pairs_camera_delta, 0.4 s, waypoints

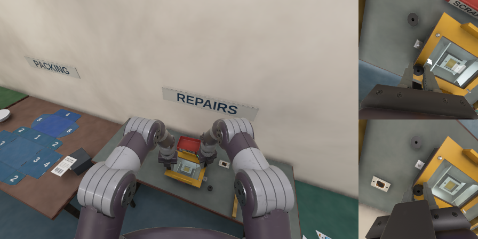R 141 250 889, 0 73 69, -94 24 -25, 26. L -56 261 877, 1 73 69, 100 5 -6, 26. Base. Camera 1842, 0 -72 -69

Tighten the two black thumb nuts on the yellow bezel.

R: position x=+0 y=-2 z=+1 rotation rx=+0.5 ry=+0.6 rz=+1.2 grip=-26 | L: position x=+0 y=+0 z=+0 rotation rx=-0.1 ry=+1.0 rz=+1.0 grip=-26 | base forward=+0 left=+0 turn_left=+0.0
